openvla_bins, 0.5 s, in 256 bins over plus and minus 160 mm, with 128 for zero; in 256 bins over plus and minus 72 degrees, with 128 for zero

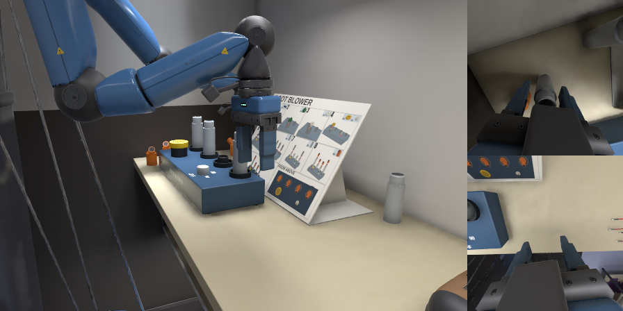R 42 8 652, 2 97 23, 55 18 -82, 60. L 58 -58 1321, 14 96 23, -5 24 -97, 60. Base. Camera 330, 1 -97 -24

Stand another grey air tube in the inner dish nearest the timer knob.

128 128 128 128 128 128 164 127 146 132 128 128 127 85 128 128 128
